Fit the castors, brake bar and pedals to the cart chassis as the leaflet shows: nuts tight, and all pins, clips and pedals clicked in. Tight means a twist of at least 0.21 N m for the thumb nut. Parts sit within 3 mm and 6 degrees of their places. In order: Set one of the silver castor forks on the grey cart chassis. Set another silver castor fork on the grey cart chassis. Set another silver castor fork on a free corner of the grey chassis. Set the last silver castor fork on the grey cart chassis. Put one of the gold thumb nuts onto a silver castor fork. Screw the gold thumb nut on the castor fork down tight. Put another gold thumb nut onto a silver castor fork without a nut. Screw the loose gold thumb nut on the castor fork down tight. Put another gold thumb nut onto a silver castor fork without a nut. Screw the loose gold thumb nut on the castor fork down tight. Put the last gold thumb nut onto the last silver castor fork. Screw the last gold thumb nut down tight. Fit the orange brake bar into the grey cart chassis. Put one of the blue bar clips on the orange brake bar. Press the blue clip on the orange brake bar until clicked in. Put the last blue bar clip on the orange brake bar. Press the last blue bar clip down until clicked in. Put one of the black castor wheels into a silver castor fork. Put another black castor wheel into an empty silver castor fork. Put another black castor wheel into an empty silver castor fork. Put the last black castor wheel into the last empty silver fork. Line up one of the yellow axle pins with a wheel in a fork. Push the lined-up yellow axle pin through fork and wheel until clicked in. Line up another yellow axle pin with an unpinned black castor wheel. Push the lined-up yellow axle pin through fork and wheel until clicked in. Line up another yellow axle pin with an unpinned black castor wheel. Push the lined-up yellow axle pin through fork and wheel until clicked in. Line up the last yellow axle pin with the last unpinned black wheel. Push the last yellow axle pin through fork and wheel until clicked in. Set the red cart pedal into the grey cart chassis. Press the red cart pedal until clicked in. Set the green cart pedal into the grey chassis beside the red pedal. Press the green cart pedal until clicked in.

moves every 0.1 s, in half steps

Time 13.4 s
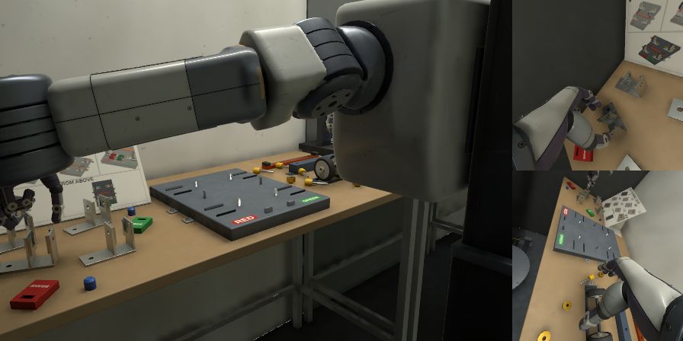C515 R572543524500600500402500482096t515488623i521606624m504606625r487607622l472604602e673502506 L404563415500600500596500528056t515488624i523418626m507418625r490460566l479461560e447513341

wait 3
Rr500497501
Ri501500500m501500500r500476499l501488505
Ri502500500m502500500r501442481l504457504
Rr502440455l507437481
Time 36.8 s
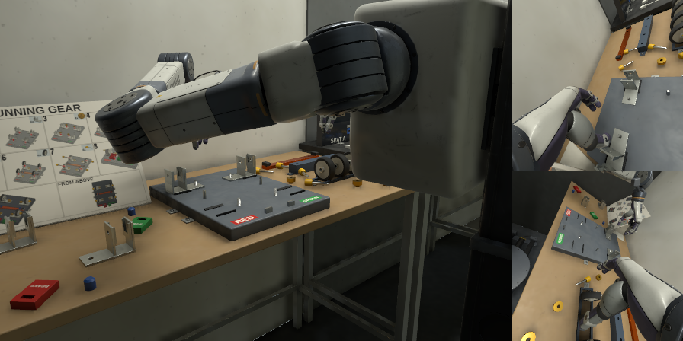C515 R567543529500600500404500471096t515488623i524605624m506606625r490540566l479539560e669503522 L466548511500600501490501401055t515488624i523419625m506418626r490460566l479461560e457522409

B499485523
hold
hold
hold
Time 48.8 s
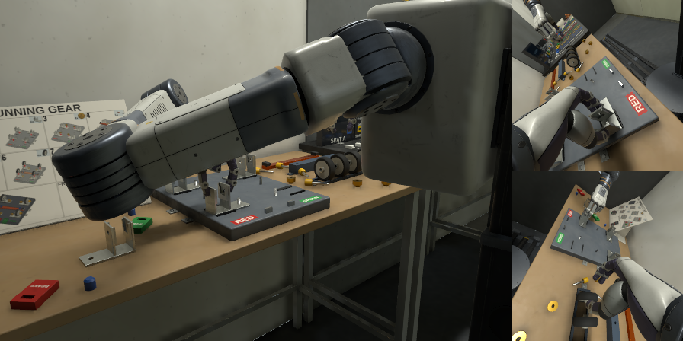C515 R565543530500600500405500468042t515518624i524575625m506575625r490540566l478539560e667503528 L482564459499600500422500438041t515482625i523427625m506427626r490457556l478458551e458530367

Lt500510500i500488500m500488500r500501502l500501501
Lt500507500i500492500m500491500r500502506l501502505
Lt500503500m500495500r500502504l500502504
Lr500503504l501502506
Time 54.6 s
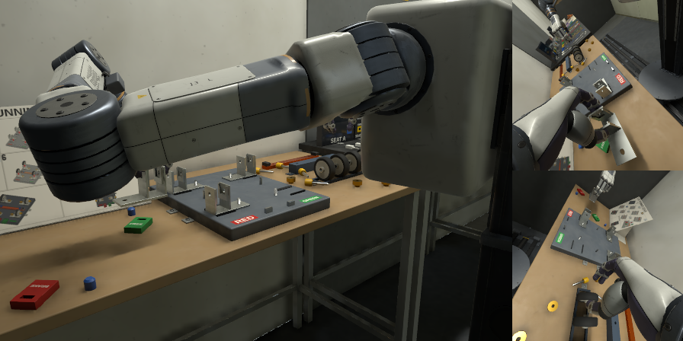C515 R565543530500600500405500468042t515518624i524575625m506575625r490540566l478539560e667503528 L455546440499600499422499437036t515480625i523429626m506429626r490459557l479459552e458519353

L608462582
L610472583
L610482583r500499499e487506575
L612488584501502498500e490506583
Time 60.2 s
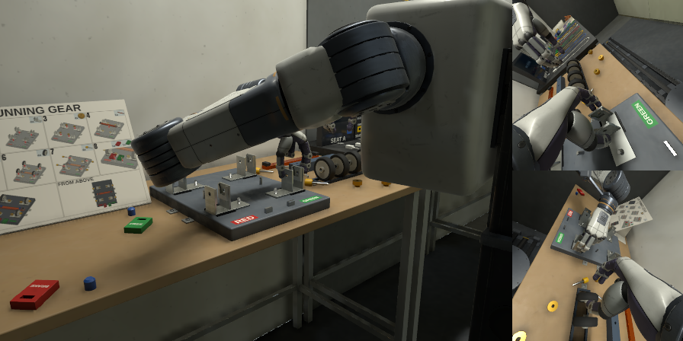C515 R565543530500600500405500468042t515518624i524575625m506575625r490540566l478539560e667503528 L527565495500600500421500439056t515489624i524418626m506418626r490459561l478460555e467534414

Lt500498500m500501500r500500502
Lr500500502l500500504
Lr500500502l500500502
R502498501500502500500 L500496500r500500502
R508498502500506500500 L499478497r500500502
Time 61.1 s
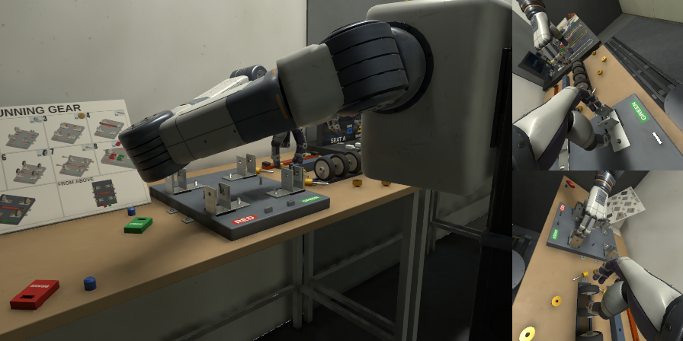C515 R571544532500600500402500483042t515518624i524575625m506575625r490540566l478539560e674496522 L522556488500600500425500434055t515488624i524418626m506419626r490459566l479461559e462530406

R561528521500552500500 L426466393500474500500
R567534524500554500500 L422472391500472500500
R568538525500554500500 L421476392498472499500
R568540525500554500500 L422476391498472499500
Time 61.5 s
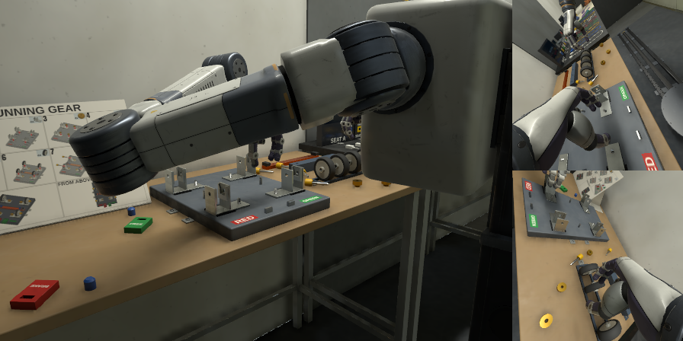C515 R583551537500600500402500518042t515518624i524575625m506575625r490540566l478539560e682483509 L507550467500600501438501421055t515488624i524418626m506419626r490459566l479461559e456526379

R568538525500554500500 L422478391498474499500e507456343
R568540525500554500500 L420480390500472500500
R567540524500554500500e513476464 L419480389497472501500
R567542524500552500500e517498468 L419482389497472501500
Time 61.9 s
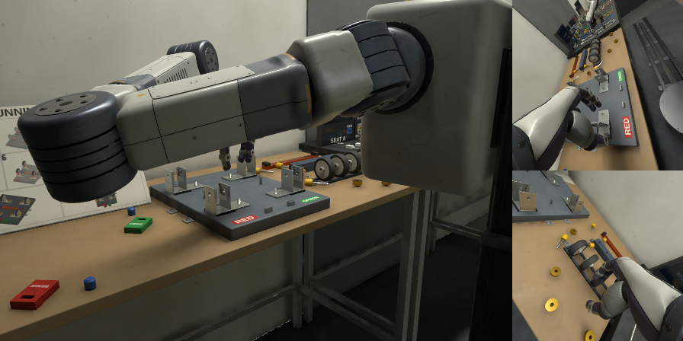C515 R596558541500600500415500552042t515518624i524575625m506575625r490540566l478539560e685474500 L492546446501600501454501411055t515488624i524418626m506419626r490459566l479461559e460517348

R566540526500554500500 L420482390497472501500
R567542527501554498500 L420484390500472500500
R566542526501554498500 L420484390500472500500
R562542524501550498500 L422486391500474500500
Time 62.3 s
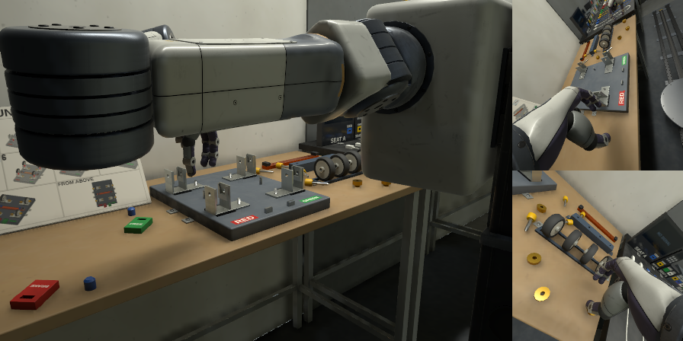C515 R609567546500600500438500579042t515518624i524575625m506575625r490540566l478539560e689478494 L476542424501600501472501404055t515488624i524418626m506419626r490459566l479461559e475502321

R557538521500546500500 L426488397497474501500
R539530516500532500500 L442494422497480501500e567454450
R524520510501520498500 L462498448500486500500
R511512506501510498500 L478502473
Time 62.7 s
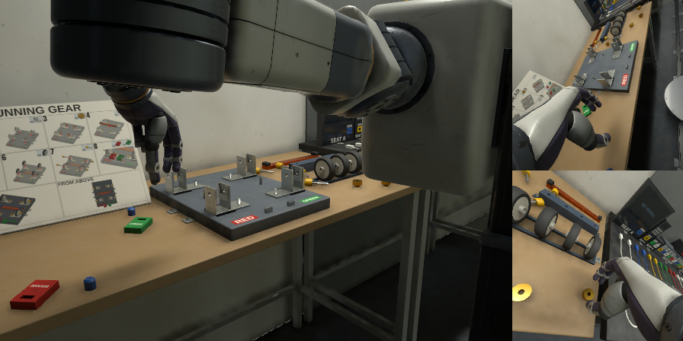C515 R618573549500600500458500591042t515518624i524575625m506575625r490540566l478539560e691483492 L465541408500600501485501401055t515488624i524418626m506419626r490459566l479461559e490491309

L489502487
R502502501500502500500
hold
hold
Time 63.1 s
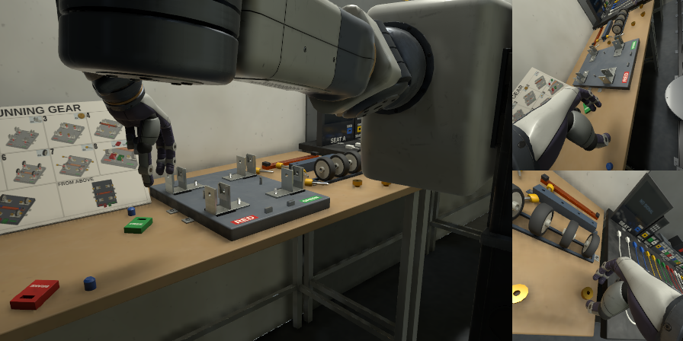C515 R618573550500600500461500592042t515518624i524575625m506575625r490540566l478539560e692484492 L463541406500600501486501401055t515488624i524418626m506419626r490459566l479461559e491490309

R500502500 L500500500
R500512500
R501522498
R503532499
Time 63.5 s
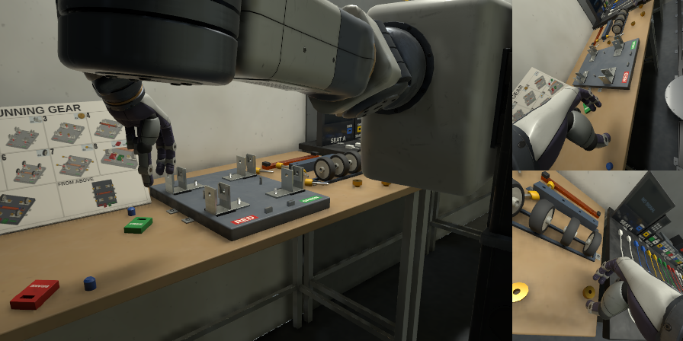C515 R618576550500600500461500592042t515518624i524575625m506575625r490540566l478539560e691485493 L463541406500600501486501401055t515488624i524418626m506419626r490459566l479461559e491490309

R502536501
R502530501
R498518499
R500508500
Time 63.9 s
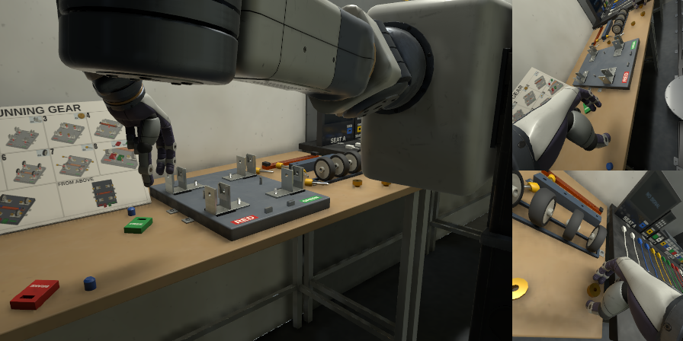C515 R619581550500600500461500592042t515518624i524575625m506575625r490540566l478539560e691488495 L463541407500600500486501401055t515488624i524418626m506419626r490459566l479461559e491490309

R500504500
hold
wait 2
Rt500505500i500495500m500495500
hold
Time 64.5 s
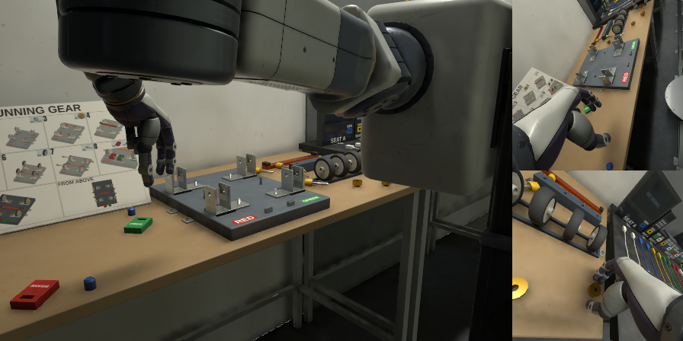C515 R619582550500600500461500592040t515519624i524574625m506574625r490540566l478539560e691488496 L463541406500600500486501401055t515488624i524418626m506419626r490459566l479461559e491490309

Rt500505500i500495500m500495500
Rt500504500i500495500m500495500
Rt500504500i500495500m500495500
Rt500504500i500495500m500495500
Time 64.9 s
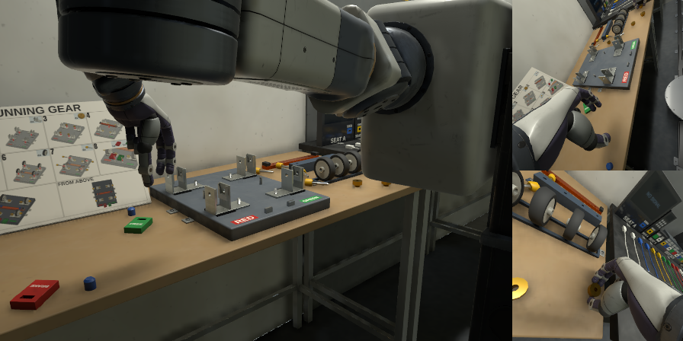C515 R619582550500600500461500592027t515525624i524567625m506567625r490540566l478539560e691488496 L463541406500600500486501401055t515488624i524418626m506419626r490459566l479461559e491490309

Rt500504500i500495500m500495500
Rt500502500i500497500m500495500
Rt500499500i500500499m500495500
Rt500505499i500497499m500499499
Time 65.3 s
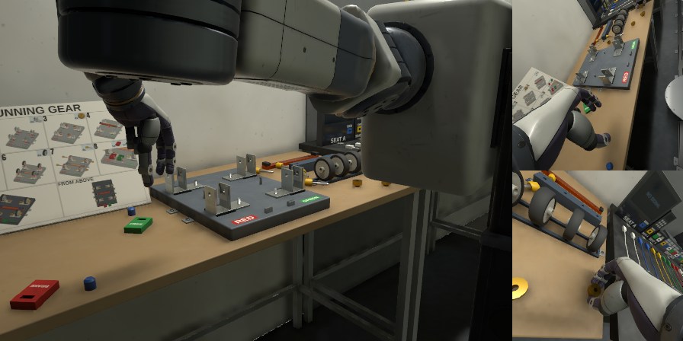C515 R619582550500600500461500592023t515526625i524565626m507562626r490540566l478539560e691488496 L463541406500600501486501401055t515488624i524418626m506419626r490459566l479461559e491490309

Rt501513497i499494499m500497498r500500498l501501498
Rt501517496i499493499m499496498r500500497
R500488500t501515496i499493498m499495498l501501497
R497468501i499492498m500494498r500500497
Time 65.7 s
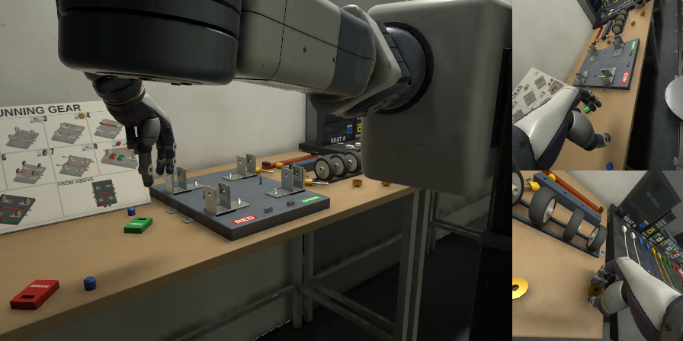C515 R619581550500600500461500592020t515528624i524564626m506563625r490540564l479540557e691487495 L463541406500600500486501401055t515488624i524418626m506419626r490459566l479461559e491490309

R486436504r500500497l500500498
R468404505500498500500i498491497m500493497r500500497l500500498e499470486
R441392509500496500500t502515496i498490497m499492497r500500497l500500498e492484507
R410396511500494500500t502517495r500500497l500501498e479510543
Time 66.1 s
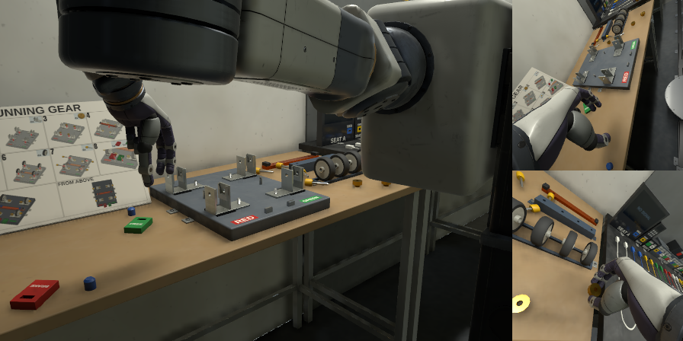C515 R613565551500600500460500592020t515528624i524564625m506562625r491540561l479540555e691483493 L463541406500600501486501401055t515488624i524418626m506419626r490459566l479461559e491490309

R383416511498492499500t502519494i498489497m500492497l500501498e468534582
R368432505498492499500r500501497l500501498e452558608
R361450497500490500500l500501498
R358464486502490501500
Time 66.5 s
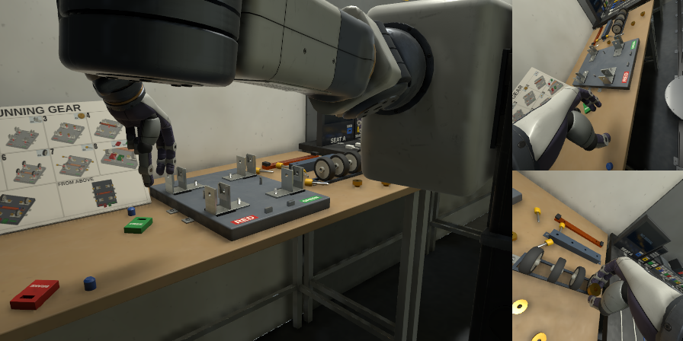C515 R589551552501600500455501589020t515528624i524564626m506562625r491541557l478541552e682492512 L463541407500600500486500401055t515488624i524418626m506419626r490459566l479461559e491490309

R358476472500490500500r499501499l500501499 L500500500500498500500
R360484462500492500500
R363492450500492500500e356572596
R366498438500490500500r500502499
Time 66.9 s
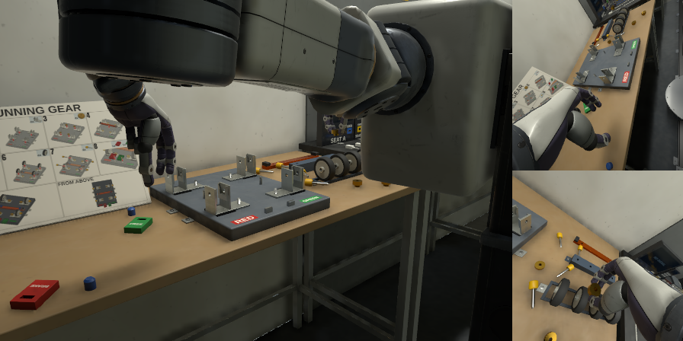C515 R562547545501600499449501586020t515528624i524564626m506562625r490541556l478542551e657508534 L463541407500600500487500401055t515488624i524418626m506419626r490459566l479461559e491490309

R371502427500490500500
R379508417500490500500
R381512408501490503500
R389516402501492503500
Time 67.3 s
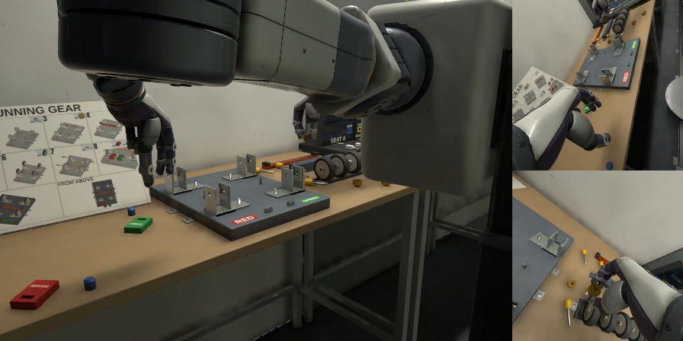C515 R538548530500600500444501583020t515528624i524564626m506562625r490543556l478542551e626518544 L463541407500600500487500401055t515488624i524418626m506419626r490459566l479461559e491490309

R395518395500492500500e341528497
R402520391500492500500
R404522386500490500500e353504474
R413526383499492502500e364476471
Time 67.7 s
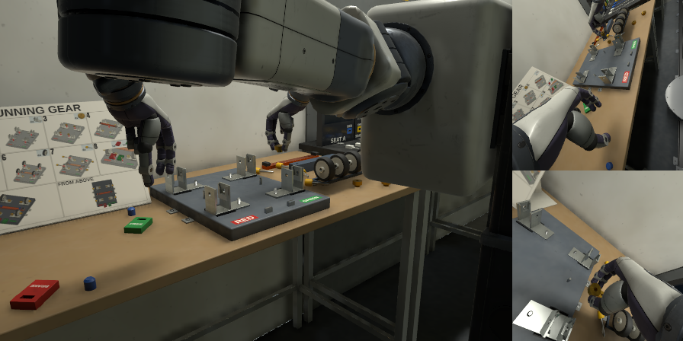C515 R518552509500600500439500579020t515528624i524564626m506562625r490543556l478542551e596523541 L463541407500600500487500401055t515488624i524418626m506419626r490459566l479461559e491490309

R416526381499492502500e364452462
R423530380500492500500e371466449
R427534377500492500500e374474435
R431540378500494500500e385488427
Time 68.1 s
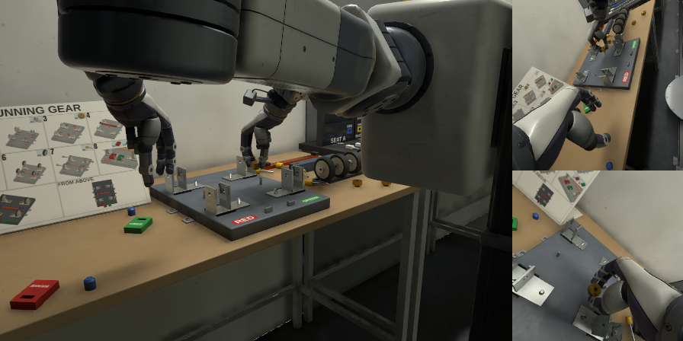C515 R502558486500600500435500576020t515528624i524564626m506562625r490543556l478542551e570516532 L463541407500600500487500401055t515488624i524418626m506419626r490459566l479461559e491490309

R444542396499494502500e409504429
R462540423e441516446
R479532455e469522465
R490518481e486510484
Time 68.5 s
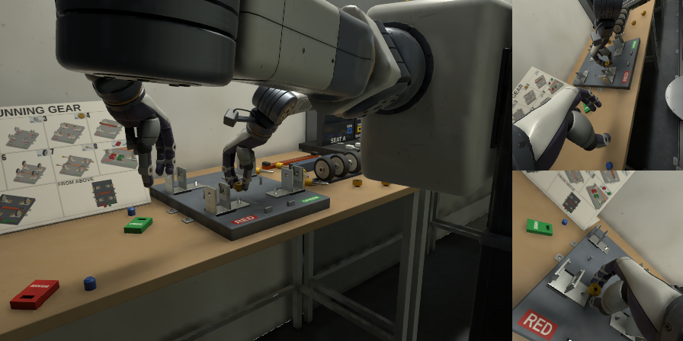C515 R494566469500600500433500574020t515528624i524564626m506562625r490543556l478542551e556518521 L463541406500600500487500401055t515488624i524418626m506419626r490459566l479461559e491490309

R497508494e495506493
R499502497
hold
hold
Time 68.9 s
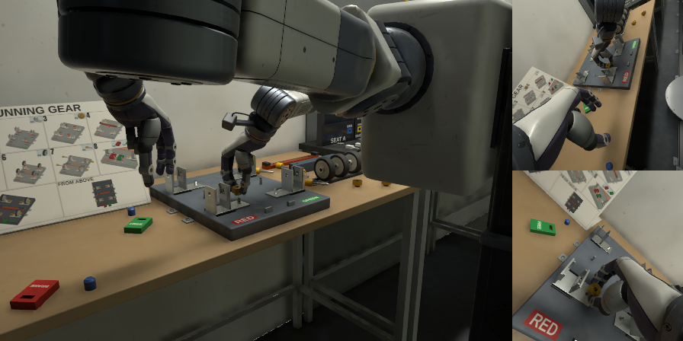C515 R493567468500600500433500574020t515528624i524564626m506562625r490543556l478542551e555518520 L463541407500600500487500401055t515488624i524418626m506419626r490459566l479461559e491490309

hold
hold
R503502499501498498500
R504504497
R504508497t502518495i498488496
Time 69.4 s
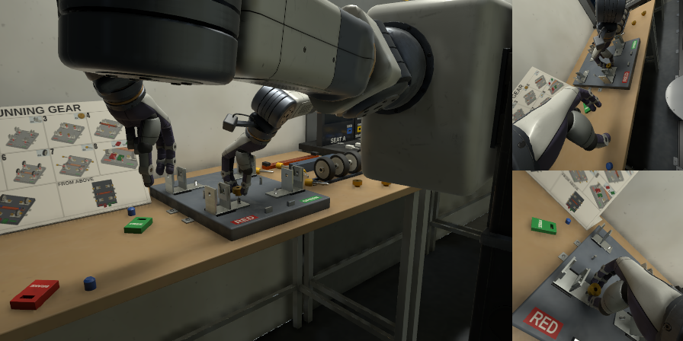C515 R494568468500600500433500574020t515528624i524564626m506562625r490543556l478542551e555518520 L463541407500600500487500401055t515488624i524418626m506419626r490459566l479461559e491490309

R501510498
R500512500
R500510500
R500512500
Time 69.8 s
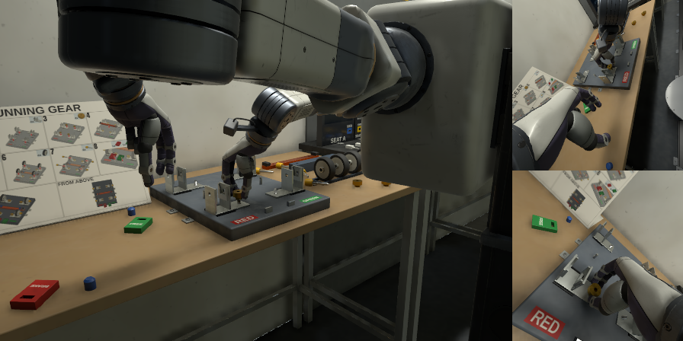C515 R494570468500600500433500574020t515528624i524563626m506562625r490543556l478542551e555520520 L463541407500600500487500401055t515488624i524418626m506419626r490459566l479461559e491490309

R500512500
R500514500
R500512500
hold
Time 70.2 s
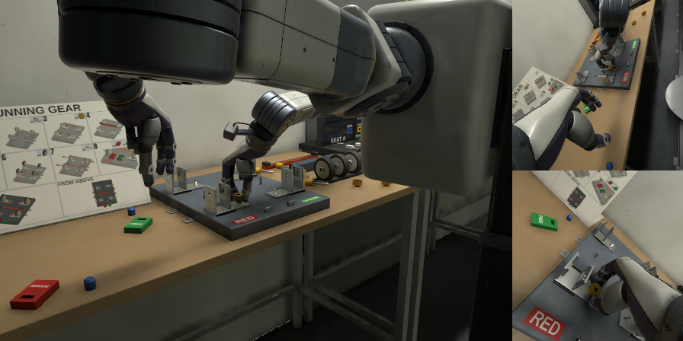C515 R494572468500600500433500574020t515528624i523563625m506562625r490543556l478542551e556521520 L463541407500600500487500401055t515488624i524418626m506419626r490459566l479461559e491490309

R500500500
hold
hold
R501500498
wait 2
Rt502518495m499493497
Rt501509498i499495498m500497499
Rt500499500i500501500m501500500
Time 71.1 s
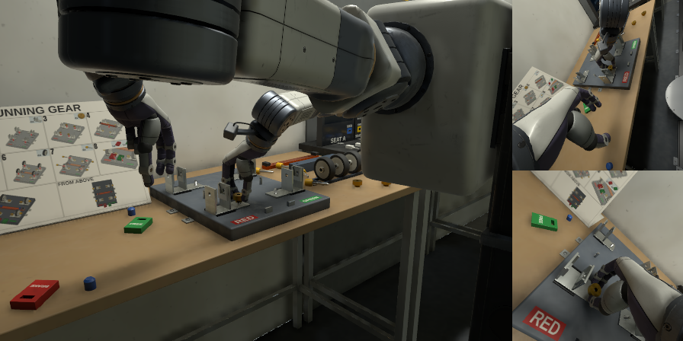C515 R494572468500600500433500574020t515528624i523564625m506562625r490543556l478542551e556521520 L463541407500600500487500401055t515488624i524418626m506419626r490459566l479461559e491490309

Rt500497500i500502500m501502500
Rt500496500i500504500m500504500
Rt500492500i500508500m500509500r500498502l500499502
Rt500495500i500508500m499510500r500499504
